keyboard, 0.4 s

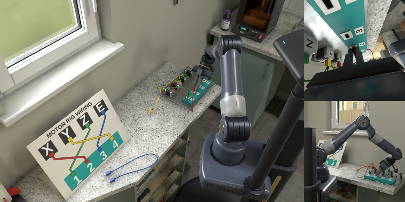R 250 1119 1228, -38 77 -50, 80 0 -61, 11. Base. Camera 1180, 0 71 71, 100 0 0

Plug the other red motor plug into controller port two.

> r6 w1 k1 j1 z17
